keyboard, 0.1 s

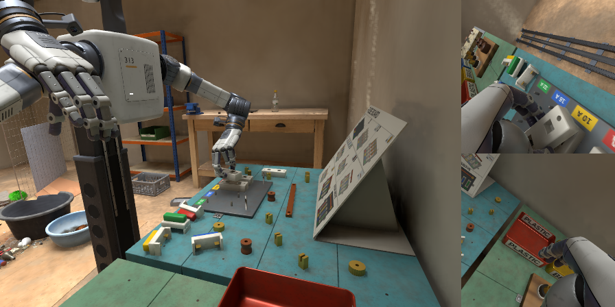R -225 48 369, 0 100 0, 92 0 -38, 96, tips 15 -12 123, 21 106 124, 4 106 125, -13 107 122, -28 104 102. L -23 265 787, 16 98 -12, 65 -1 76, 31, tips 15 -23 124, 24 -69 126, 6 -69 125, -10 -41 57, -21 -41 52. Base. Camera 1138, -1 25 97, 100 5 0

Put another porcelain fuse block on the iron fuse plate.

L> a1 f5 s14 q5 x15
